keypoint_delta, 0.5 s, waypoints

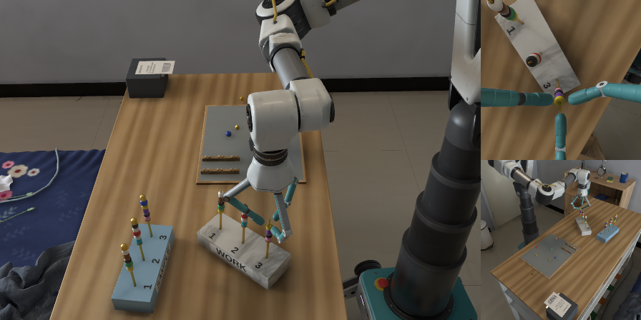R 32 807 692, 0 100 0, 99 0 -17, 23, tips 0 -18 167, 16 9 167, -16 9 168. Base. Camera 1729, -2 66 75, 100 4 0

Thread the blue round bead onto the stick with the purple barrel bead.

R487454552507500503497500500t500500500i500500500m500500500
